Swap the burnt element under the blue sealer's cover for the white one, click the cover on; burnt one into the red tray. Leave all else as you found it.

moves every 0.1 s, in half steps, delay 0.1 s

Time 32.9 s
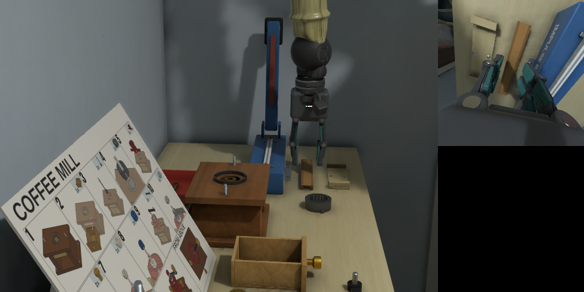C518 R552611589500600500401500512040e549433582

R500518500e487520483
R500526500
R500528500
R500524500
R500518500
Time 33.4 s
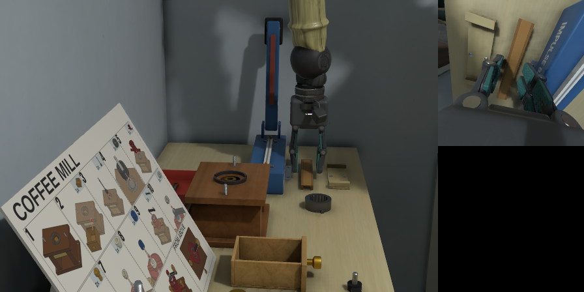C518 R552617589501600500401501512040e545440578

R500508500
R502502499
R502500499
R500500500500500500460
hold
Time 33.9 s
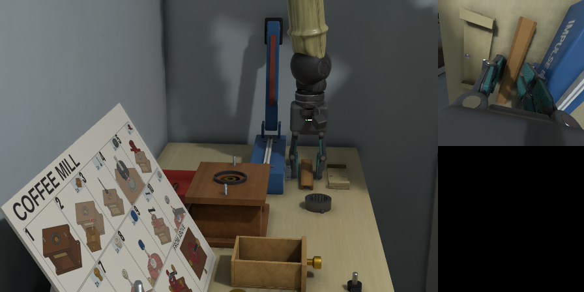C518 R552619589500600500401500512040e545441578

hold
hold
hold
hold
hold
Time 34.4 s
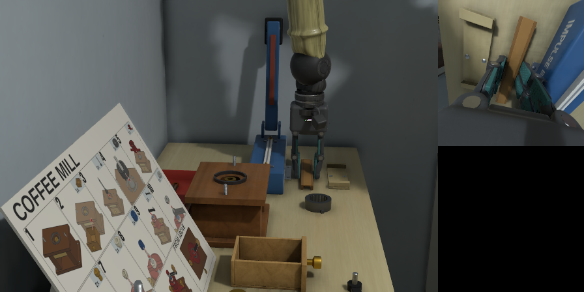C518 R552619589501600500401501512025e545441578

hold
R502498499
R502488499
R499472498
R499446498
R498428501
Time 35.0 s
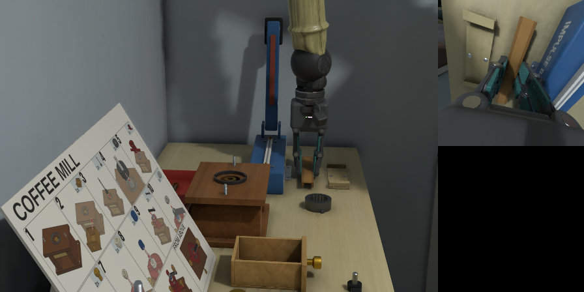C518 R552616589500600500401500512025e546438579

R490428502
R475444503
R446468505
R422488508
R418498509e504512567
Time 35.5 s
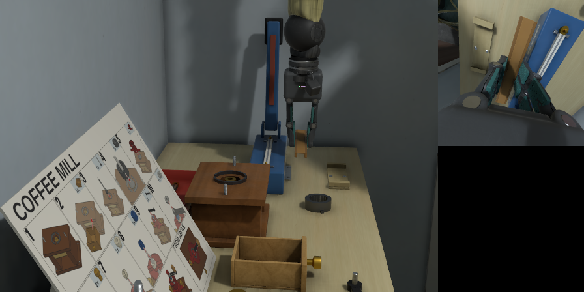C518 R544600590501600500401501511025e558423595

R431500509e500516551
R457506505e495516525
R481510501e491514503
R493508498e493510494
R496504500e496504495
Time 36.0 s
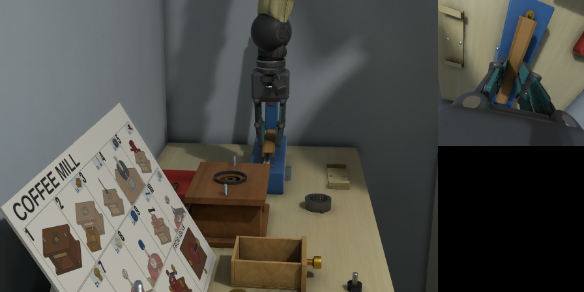C518 R531602592501600499401501512025e557427602

R500502500e497502499
Re500502500
hold
hold
hold
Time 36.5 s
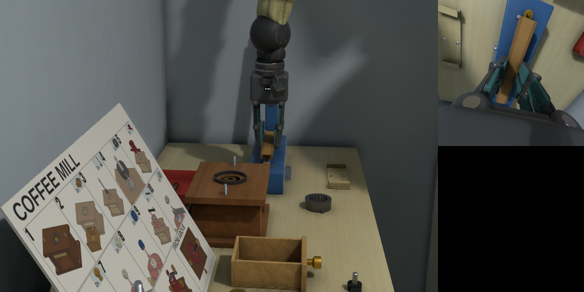C518 R530603592500600500401500511025e557427602

hold
R500508500
R500516500502500499500
R500520500
R500520500
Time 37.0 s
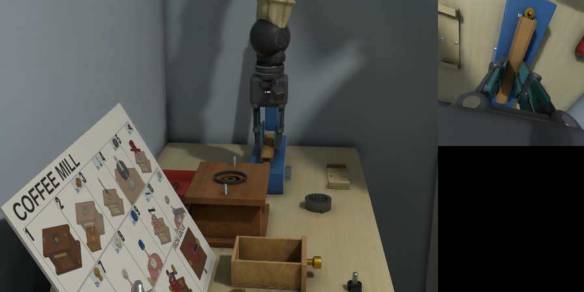C518 R531605592501600500401501511025e555429601

R500518500
R500520500
R500526500
R500530500
R500524500
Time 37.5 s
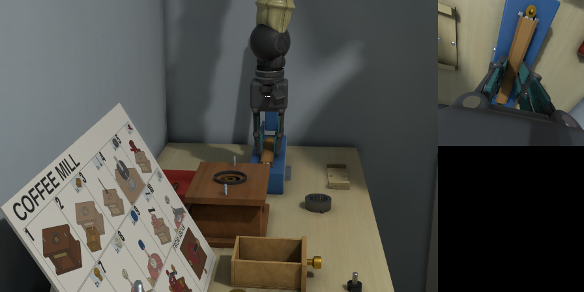C518 R531607592500600500401500511025e553431600

R500514500
R500504500
R500496500
R500494500
hold
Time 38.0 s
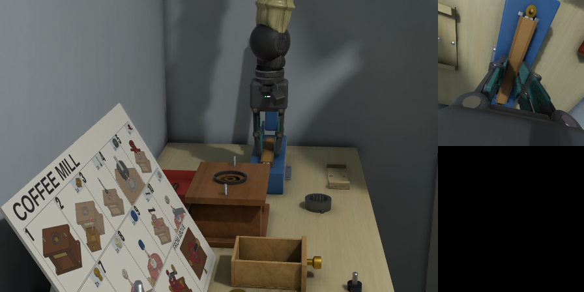C518 R531607592501600500401501511025e554431599

hold
R500494500499500498515
hold
R500496500
hold
R499494498
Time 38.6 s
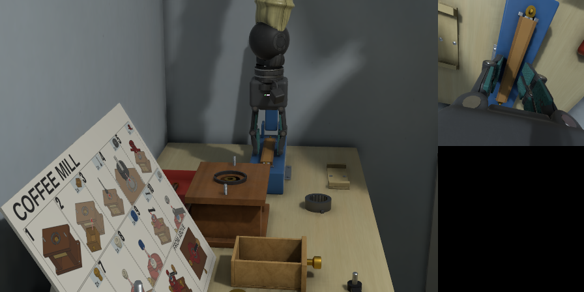C518 R530606592501600500401501511040e554430601

R500482500e510484505
R505460496500500500540e525468510
R509438490500500500540e541448513
R522426479500500500540e550436503
R535422463500500500531e554430484
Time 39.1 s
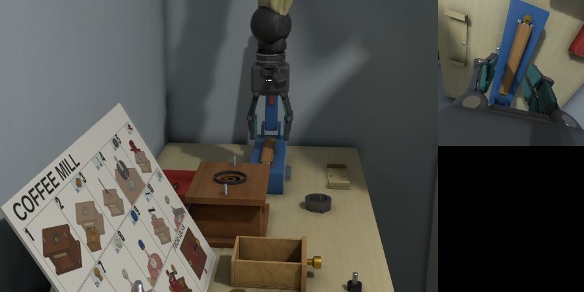C518 R532596591501600500401501512071e560423603

R545428454e552434474
R544436452e550442473
R535450461e540456481
R525468476e526472490
R514484486e515486499
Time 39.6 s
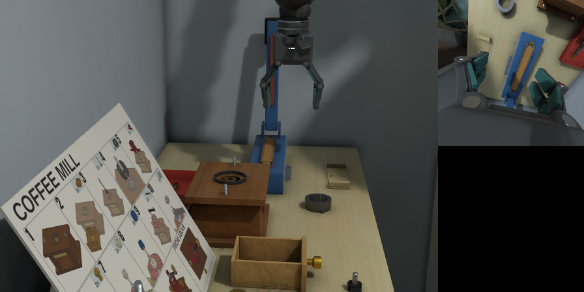C518 R543578579501600500401501512090e574405595

Re506498504
hold
hold
hold
hold
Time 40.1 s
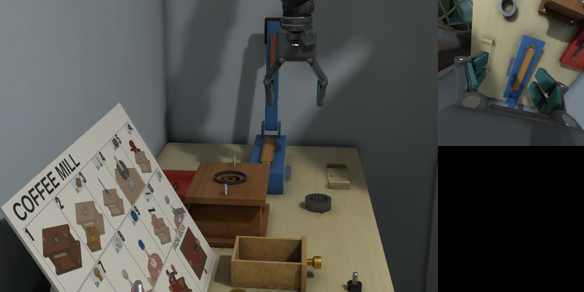C518 R543577579501600500401501512090e575405596

hold
hold
hold
hold
hold
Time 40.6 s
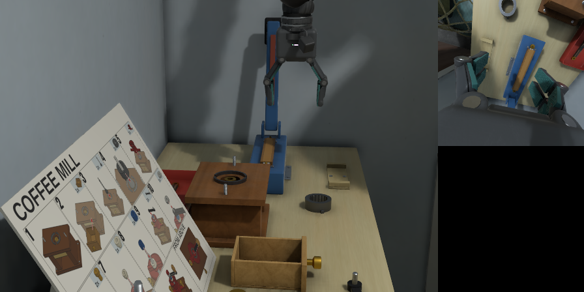C518 R543577579501600500401501512090e575405596

hold
hold
hold
hold
hold
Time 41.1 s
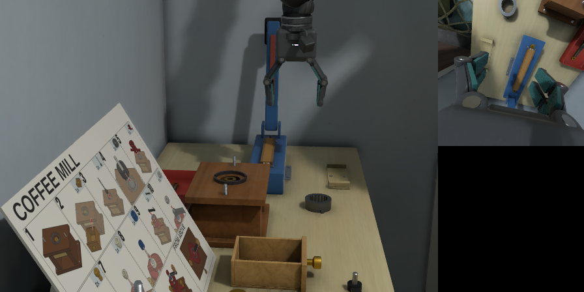C518 R543577579501600500401501512090e575405596

done
